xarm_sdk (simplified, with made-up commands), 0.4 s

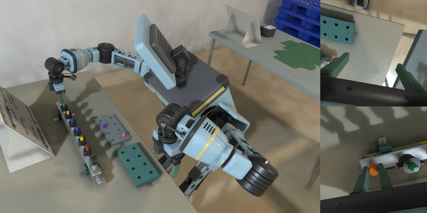R 558 -460 96, 0 0 -100, 1 100 0, 22. L 380 291 257, 0 0 -100, 0 100 0, 110. Base. Camera 783 802 994, -46 -65 -60, -85 52 8
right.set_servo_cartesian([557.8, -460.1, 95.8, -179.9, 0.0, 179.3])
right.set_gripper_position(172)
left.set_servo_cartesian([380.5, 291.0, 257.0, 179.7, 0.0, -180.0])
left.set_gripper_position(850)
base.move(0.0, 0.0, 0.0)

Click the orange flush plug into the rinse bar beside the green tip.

right.set_servo_cartesian([558.0, -460.0, 76.4, -180.1, -0.4, 179.3])
right.set_gripper_position(3)
left.set_servo_cartesian([381.7, 290.5, 256.7, 179.7, -0.1, -180.0])
base.move(0.1, 0.0, 0.0)
